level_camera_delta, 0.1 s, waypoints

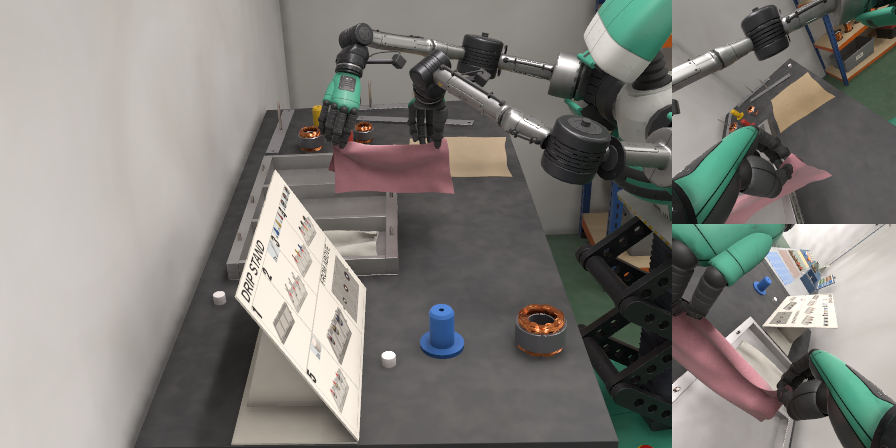R -34 643 1621, -27 96 0, -6 -1 -100, 0, tips 16 50 120, 19 61 126, 3 55 125, -12 52 122, -28 54 109. L 165 658 1597, -1 100 0, -6 0 -100, 0, tips 18 -48 120, 24 -61 126, 5 -60 125, -13 -53 122, -28 -55 109. Base. Camera 845, -3 46 89, 100 7 0

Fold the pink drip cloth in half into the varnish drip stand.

R499500500500499499500t503519489i501478491m501493497r500500500l500501500 L500500500500501499500t501478488i496521491m500508496r500499500l500500500 B511499500
